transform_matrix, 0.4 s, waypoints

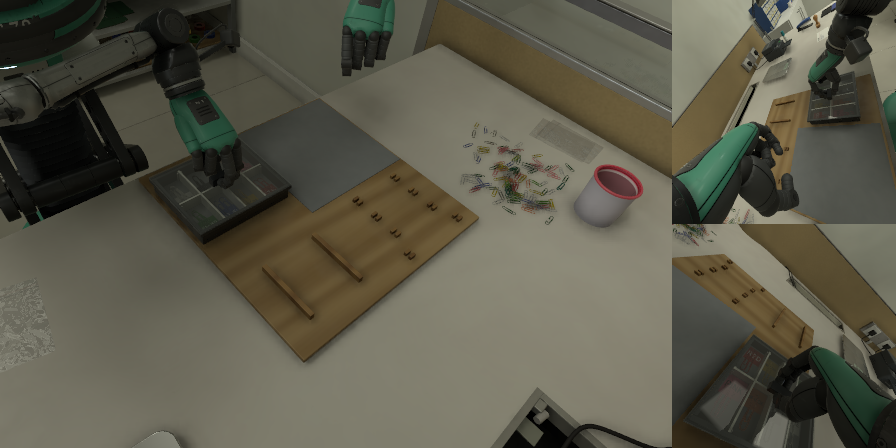R 387 168 59, 2 -1 -100, 100 5 2, 9, tips 15 36 124, 24 59 125, 7 59 125, -10 43 56, -22 42 51. L 397 416 182, 0 0 -100, -64 77 0, 16, tips 17 -25 106, 17 -69 108, 7 -43 74, -10 -40 66, -21 -39 59. Camera 892 -104 609, -43 49 -75, 64 76 13
right matrix: -0.046 0.999 0.020 0.387 0.999 0.046 -0.012 0.168 -0.013 0.020 -1.000 0.059; gripper: 0.009; thumb: 0.015 0.036 0.124; index: 0.024 0.059 0.125; middle: 0.007 0.059 0.125; ring: -0.010 0.043 0.056; little: -0.022 0.042 0.051
left matrix: -0.770 -0.638 0.001 0.397 -0.638 0.770 0.000 0.416 -0.001 0.000 -1.000 0.182; gripper: 0.016; thumb: 0.017 -0.025 0.106; index: 0.017 -0.069 0.108; middle: 0.007 -0.043 0.074; ring: -0.010 -0.040 0.066; little: -0.021 -0.039 0.059

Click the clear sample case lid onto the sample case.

right matrix: -0.046 0.999 0.020 0.388 0.999 0.046 -0.013 0.167 -0.014 0.019 -1.000 0.047; gripper: 0.000; thumb: 0.017 0.056 0.116; index: 0.022 0.050 0.122; middle: 0.005 0.051 0.120; little: -0.021 0.041 0.051
left matrix: -0.770 -0.638 0.000 0.397 -0.638 0.770 0.000 0.416 0.000 0.000 -1.000 0.182; gripper: 0.017; thumb: 0.017 -0.025 0.107; middle: 0.007 -0.044 0.073
